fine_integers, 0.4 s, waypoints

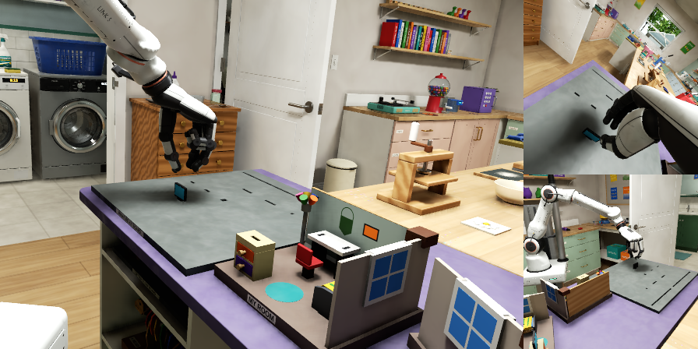R 259 652 110, 3 2 -100, 76 65 4, 22, tips 21 45 176, 34 88 178, 9 88 178, -14 57 94, -31 56 84. Base. Camera 425 -374 378, 2 97 -26, 100 1 10
25890,65202,11013,13026,28325,447,2176,2149,4489,17650,3361,8812,17810,868,8777,17809,-1435,5679,9385,-3068,5565,8426,0,0,0

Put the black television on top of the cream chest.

24878,66277,8849,13534,28121,542,2165,2159,4497,17651,3392,8810,17837,867,8796,17817,-1443,5693,9310,-3010,5570,8392,73,-3,1
